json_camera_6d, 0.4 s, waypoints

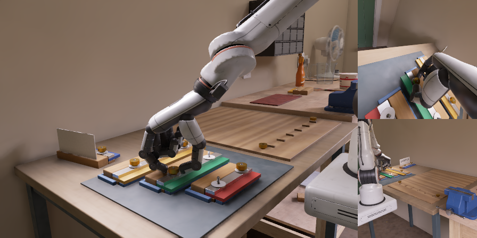R -13 124 691, 5 97 24, -97 -1 23, 12, tips 24 42 155, 26 88 157, 9 63 99, -14 58 88, -31 58 79. Camera 317, -4 -97 -24
{"arm": {"position": [-0.013, 0.124, 0.691], "rotation": [-0.222, 0.244, -0.944, -0.974, -0.008, 0.227], "gripper": 0.012, "thumb": [0.024, 0.042, 0.155], "index": [0.026, 0.088, 0.157], "middle": [0.009, 0.063, 0.099], "ring": [-0.014, 0.058, 0.088], "little": [-0.031, 0.058, 0.079]}}

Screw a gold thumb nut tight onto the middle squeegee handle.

{"arm": {"position": [-0.013, 0.123, 0.691], "rotation": [-0.224, 0.235, -0.946, -0.974, -0.015, 0.227], "gripper": 0.008, "thumb": [0.008, 0.046, 0.155], "index": [0.041, 0.085, 0.157], "middle": [0.009, 0.063, 0.099], "ring": [-0.014, 0.058, 0.087], "little": [-0.030, 0.058, 0.079]}}
